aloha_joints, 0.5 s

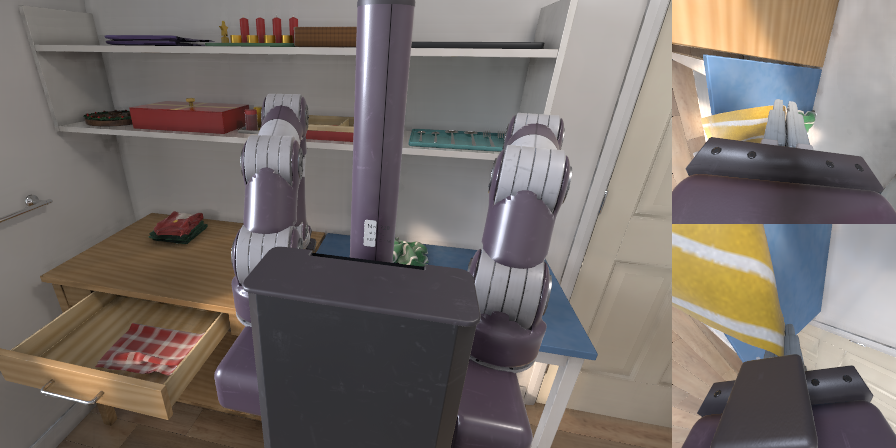R joints 13 22 45 110 -1 -46 -102, 488 -281 980, 73 -16 -67, 68 7 73, 6. L joints 11 30 28 122 0 -48 -101, 487 272 993, 72 14 -67, 69 -6 72, 6. Torso joints 801. Base. Camera -445 -45 1537, 88 20 -42, 23 -97 1
[0.193, 0.529, 0.481, 2.138, 0.000, -0.840, -1.762, 0.07, 0.219, 0.392, 0.788, 1.918, -0.011, -0.803, -1.779, 0.07, 0.801, 0.000, 0.000, 0.000]

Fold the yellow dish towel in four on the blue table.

[0.192, 0.513, 0.489, 2.159, 0.000, -0.858, -1.762, 0.07, 0.229, 0.378, 0.796, 1.937, -0.022, -0.820, -1.775, 0.00, 0.801, 0.066, 0.027, 0.002]
